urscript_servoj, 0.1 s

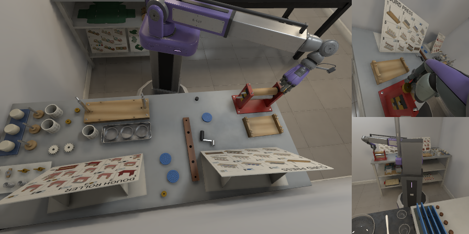R joints -77 93 297 -35 -108 111, 317 698 1037, 1 0 -100, 76 -65 1, 0, tips 3 51 113, 25 56 121, 6 56 121, -8 29 64, -17 31 56. Torso joints 696. Base. Camera 903 176 1705, -44 -1 -90, -16 98 7
servoj([-1.3502, 1.6232, 0.297, -0.6095, -1.8920, 1.9380])
rq_move(255)
set_thumb([0.003, 0.051, 0.113])
set_index([0.025, 0.056, 0.121])
set_middle([0.006, 0.056, 0.121])
set_ring([-0.008, 0.029, 0.064])
set_little([-0.017, 0.031, 0.056])
set_torso([0.696])
set_base([0.000, 0.000, 0.0000])

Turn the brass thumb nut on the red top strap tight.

servoj([-1.3466, 1.6220, 0.309, -0.5814, -1.9419, 2.0120])
rq_move(253)
set_thumb([0.017, 0.062, 0.109])
set_index([0.020, 0.040, 0.115])
set_middle([0.005, 0.041, 0.115])
set_ring([-0.008, 0.029, 0.062])
set_little([-0.016, 0.031, 0.058])
set_base([0.000, 0.000, 0.0001])
